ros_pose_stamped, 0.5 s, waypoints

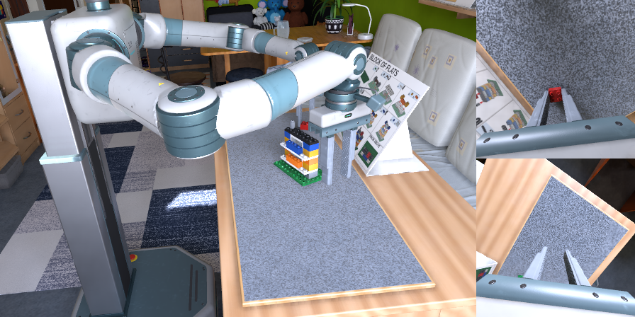R 611 -435 162, 0 1 -100, -91 -40 0, 43. L 678 164 32, 0 0 -100, -90 44 0, 30. Base. Camera 359 -1202 630, 4 88 -47, 100 -8 -6
right_pose: {position: {x: 0.6108, y: -0.4353, z: 0.1622}, orientation: {x: -0.838, y: 0.545, z: 0.002, w: 0.002}}
right_gripper: {position: 0.0433}
left_pose: {position: {x: 0.6777, y: 0.1640, z: 0.0319}, orientation: {x: -0.529, y: 0.848, z: 0.000, w: 0.001}}
left_gripper: {position: 0.0303}
base: {forward: 0.0000, left: 0.0000, turn_left: 0.000}

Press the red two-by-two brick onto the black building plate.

right_pose: {position: {x: 0.6108, y: -0.4353, z: 0.1622}, orientation: {x: -0.838, y: 0.545, z: 0.003, w: 0.000}}
left_pose: {position: {x: 0.6664, y: 0.1177, z: 0.1175}, orientation: {x: -0.584, y: 0.811, z: -0.001, w: 0.002}}
left_gripper: {position: 0.0205}
base: {forward: -0.0001, left: 0.0001, turn_left: 0.000}
